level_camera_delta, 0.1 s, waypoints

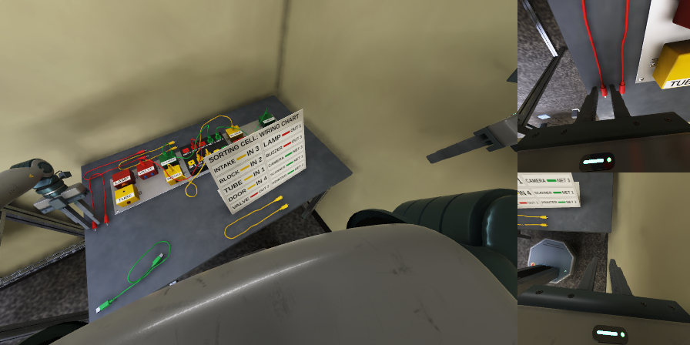R 493 378 286, -10 97 23, 92 0 40, 28. L -678 708 193, 23 88 -41, 87 0 50, 28. Base. Head -19 58. Camera 1525, 0 85 52, 100 0 0

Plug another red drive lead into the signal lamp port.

R500500500500499500500 L499500500500500500472 B500500500
